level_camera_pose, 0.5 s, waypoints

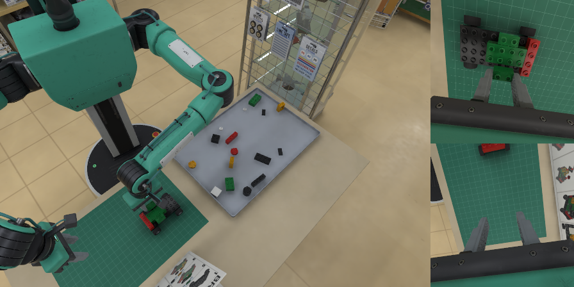R -352 751 162, 20 96 18, 68 -1 -73, 46. L -214 885 335, 0 100 0, -73 0 -69, 31. Base. Camera 963, 1 84 55, 100 -1 0
R412688291520596518568499427046 L447721334500600500427500431031 B500500500

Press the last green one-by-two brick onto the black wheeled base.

L447726334500600500427500431021
